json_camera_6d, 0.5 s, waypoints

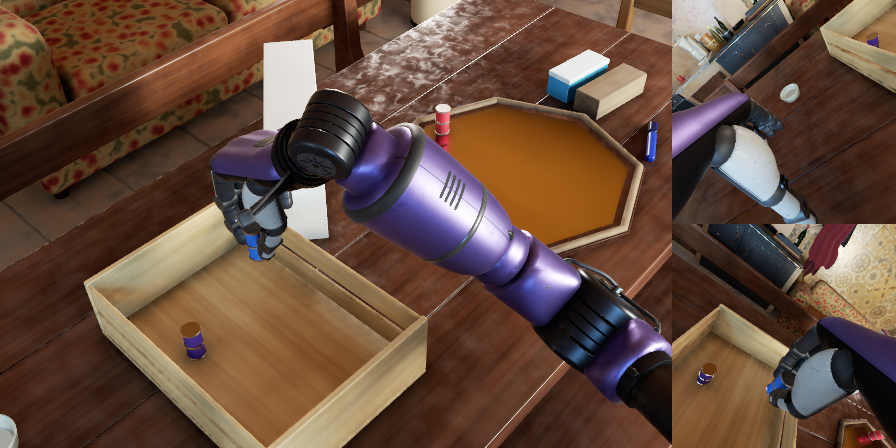R -125 22 1233, 0 68 73, -64 -57 52, 19, tips 26 58 218, 37 106 220, 7 101 219, -22 97 213, -48 101 191. L -333 425 881, 5 74 67, 72 44 -54, 168, tips 26 19 216, 37 -182 218, 7 -183 219, -22 -184 213, -49 -181 180. Camera 1790, -5 -74 -67
{"right": {"position": [-0.125, 0.022, 1.233], "rotation": [-0.768, 0.468, -0.438, -0.641, -0.566, 0.519], "gripper": 0.019, "thumb": [0.026, 0.058, 0.218], "index": [0.037, 0.106, 0.220], "middle": [0.007, 0.101, 0.219], "ring": [-0.022, 0.097, 0.213], "little": [-0.048, 0.101, 0.191]}, "left": {"position": [-0.333, 0.425, 0.881], "rotation": [0.692, -0.507, 0.514, 0.720, 0.439, -0.537], "gripper": 0.168, "thumb": [0.026, 0.019, 0.216], "index": [0.037, -0.182, 0.218], "middle": [0.007, -0.183, 0.219], "ring": [-0.022, -0.184, 0.213], "little": [-0.049, -0.181, 0.180]}}

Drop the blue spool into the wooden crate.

{"right": {"position": [-0.189, 0.120, 1.266], "rotation": [-0.743, 0.478, -0.469, -0.669, -0.558, 0.490], "gripper": 0.004, "thumb": [0.029, 0.072, 0.214], "index": [0.036, 0.094, 0.216], "middle": [0.007, 0.099, 0.218], "ring": [-0.021, 0.097, 0.213], "little": [-0.048, 0.101, 0.191]}, "left": {"position": [-0.333, 0.425, 0.881], "rotation": [0.693, -0.507, 0.512, 0.719, 0.438, -0.540], "gripper": 0.168, "thumb": [0.026, 0.019, 0.216], "index": [0.037, -0.182, 0.218], "middle": [0.007, -0.183, 0.219], "ring": [-0.022, -0.184, 0.213], "little": [-0.049, -0.181, 0.180]}}
